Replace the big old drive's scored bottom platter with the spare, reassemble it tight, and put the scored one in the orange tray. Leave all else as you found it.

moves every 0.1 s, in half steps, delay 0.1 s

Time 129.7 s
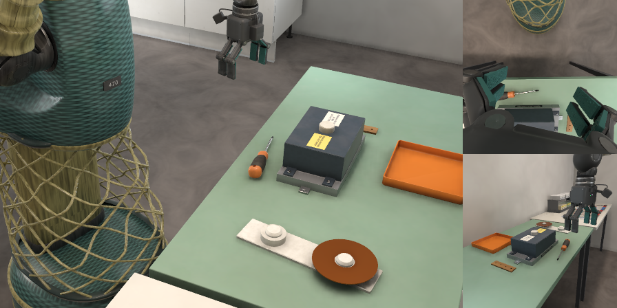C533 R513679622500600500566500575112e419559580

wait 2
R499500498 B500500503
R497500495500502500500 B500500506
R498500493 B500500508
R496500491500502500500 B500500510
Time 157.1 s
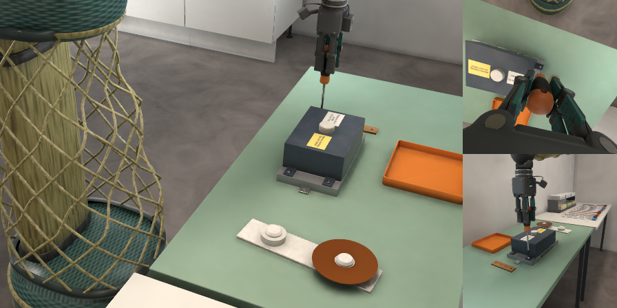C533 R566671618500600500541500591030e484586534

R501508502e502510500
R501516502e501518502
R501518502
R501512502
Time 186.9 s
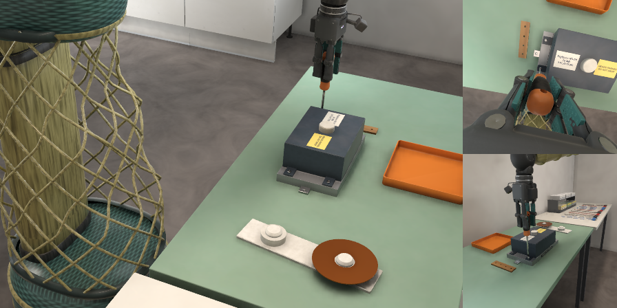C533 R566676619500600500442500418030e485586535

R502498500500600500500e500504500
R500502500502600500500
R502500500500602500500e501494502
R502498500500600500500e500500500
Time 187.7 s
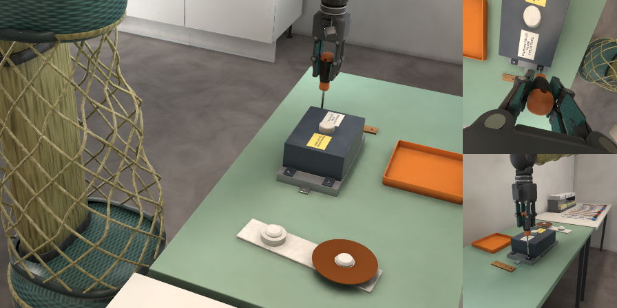C533 R566676619501600500416501554030e485586536

R500500500500600500500
R500502500500600500500e500502500
R500500500500600500500
R499500498502600500500e500498500
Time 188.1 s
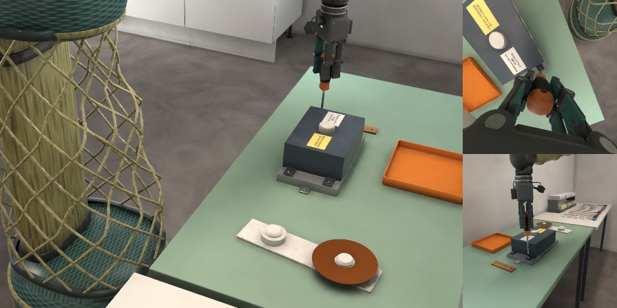C533 R566676619500600499476501597030e485585536

R499498498500600500500e500498500
R498498500500602502500e500502500
R500498500500600500500e500498500
R500502502500600500500e500502500
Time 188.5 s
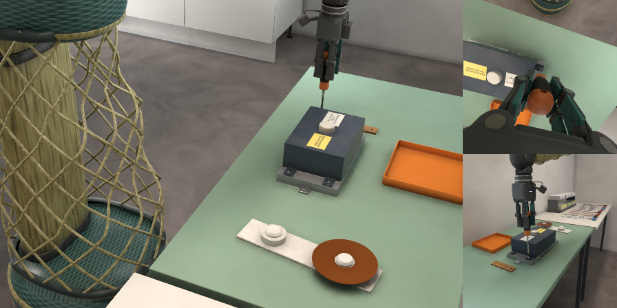C533 R566676618500600499550501587030e485584536

R498500500500596500500
R498502500500570500500e500500500
R500506500500534500500
R500506500500496500500
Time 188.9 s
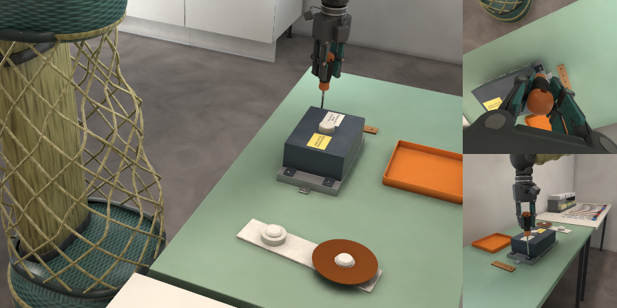C533 R566676618500600500590500544030e485584536

R500504500500464500500
R500504502500432500500e500502500
R500504502498408500500e500508500
R502504500500398500500
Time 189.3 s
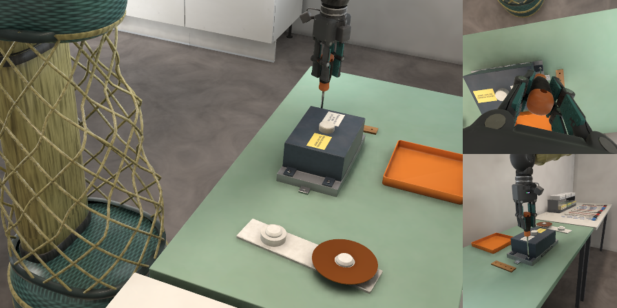C533 R566676618500600500570500572030e485584536

R502504500500396500500e500504500
R500504502498396500500e500504500
R500504502498396500500e500504500
R500504500500396500500e499506498
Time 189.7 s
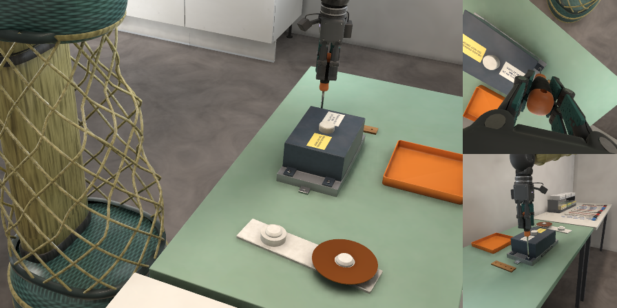C533 R566676619500600499500501600030e485585536

R500504500500396500500e500504500
R500504502500396500500e500504500
R500504502498396500500e500504500
R500504502500396500500e500502500
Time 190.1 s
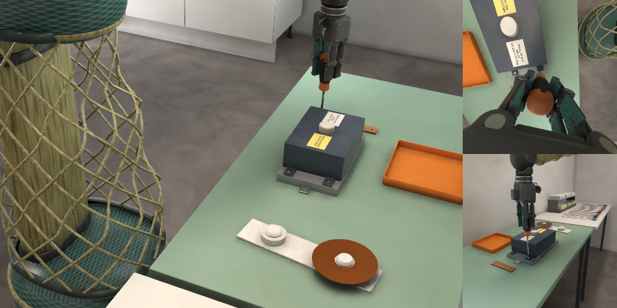C533 R566676619500600500430501572030e485586536

R500504502500398500500e500502500
R500504502500396500500e499508498
R500504500500396500500
R498504500500398500500e499504498
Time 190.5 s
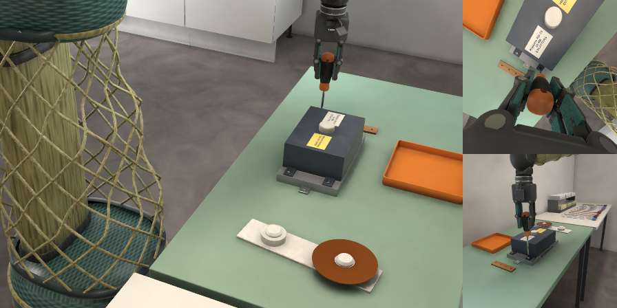C533 R566676619500600500400500503030e485586536

R498504500500398500500
R498504500500396500500e499508498
R500504500500396500500
R500504500500398500500e500502500
